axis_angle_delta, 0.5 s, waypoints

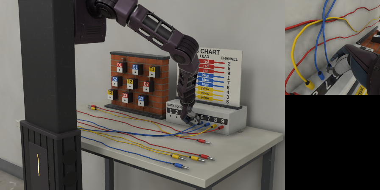R 501 -223 40, 68 -32 -66, -9 85 -51, 12, tips 13 22 104, 12 57 105, 5 36 62, -8 34 55, -18 33 49. Base. Camera -913 -1335 561, 68 70 -22, 72 -70 0

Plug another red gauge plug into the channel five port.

position: -1.2 0.6 1.2; gripper: 1.1; thumb: 0.0 0.0 0.0; index: 0.0 -0.1 0.0; middle: 0.0 -0.1 0.0; ring: 0.0 0.0 0.0; little: 0.1 -0.1 0.2
